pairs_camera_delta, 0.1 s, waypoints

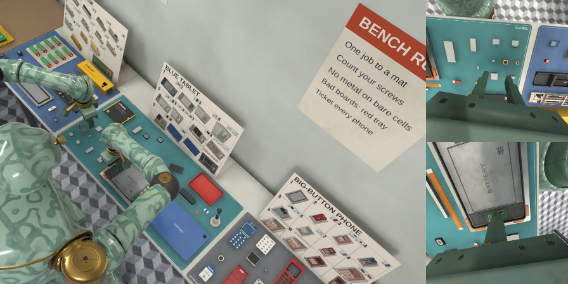R -373 88 1369, -15 52 84, -69 55 -47, 0. L -501 -83 1393, -16 53 83, -59 -72 35, 36. Base. Camera 1282, 15 -53 -84

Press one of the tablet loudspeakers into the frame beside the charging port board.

R: position x=+23 y=+8 z=-23 rotation rx=+0.0 ry=-0.1 rz=-0.6 | L: position x=+50 y=+8 z=+12 rotation rx=+0.1 ry=+0.4 rz=+0.5 grip=-1 | base forward=+0 left=+0 turn_left=+0.0
